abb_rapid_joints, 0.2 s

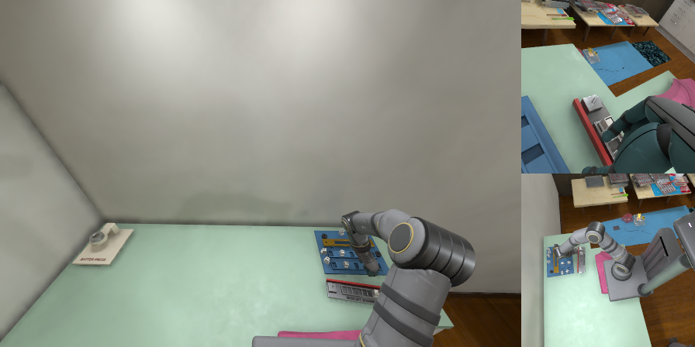R joints 40 39 24 103 133 -65 -5, 399 -217 887, 24 -16 -96, -91 -37 -17, 20, tips 13 17 104, 13 62 105, 5 36 62. Torso joints 587. Base. Camera 27 161 1576, 81 3 -58, 3 -100 0
MoveAbsJ [39.6,39.4,24.1,103.1,133.3,-65.4,-5.1], vmax, fine, tool0;
g_MoveTo 20.3;
Set_thumb [13.1,16.5,104.5];
Set_index [13.0,62.5,105.4];
Set_middle [5.1,36.3,62.1];
Set_torso [587.1];
Set_base [0.0,0.0,0.0];

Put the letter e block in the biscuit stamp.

MoveAbsJ [34.9,37.6,23.7,106.6,125.7,-60.6,-0.8], vmax, fine, tool0;
g_MoveTo 20.1;
Set_thumb [13.2,16.4,104.5];
Set_index [12.9,62.3,105.4];
Set_middle [4.8,36.7,61.8];
Set_base [0.2,-0.1,0.0];
